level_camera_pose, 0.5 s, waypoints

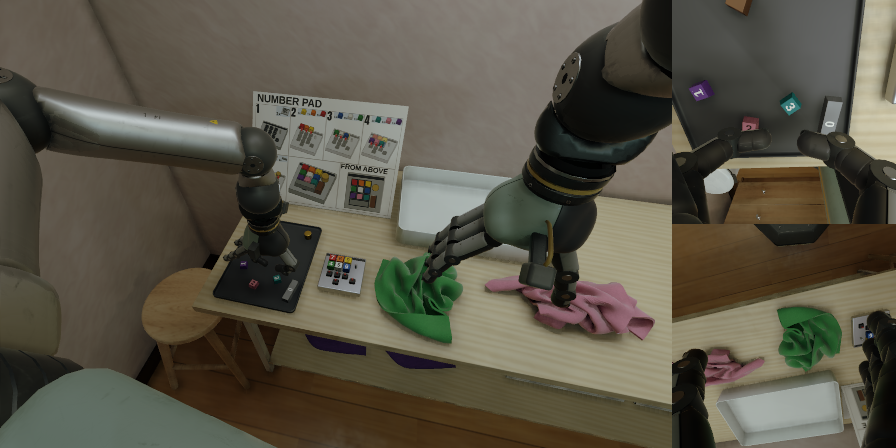R 193 326 212, 0 100 0, -94 0 35, 126, tips 0 -75 145, 23 74 147, 0 74 147, -23 74 147. L -145 594 412, -6 100 2, 93 6 -37, 19, tips 0 19 129, 23 -102 129, 0 -17 131, -23 -101 131. Base. Camera 1456, 0 74 68, 100 0 0
R548581303500600500406500535126t500500500i500500500m500500500r500500500 L464649353494600502593506463019t500500500i500500500m500500500r500500500 B500500500

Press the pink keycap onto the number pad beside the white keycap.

R548582303500600500407500535126 L451655350495600502591505458018r500498498
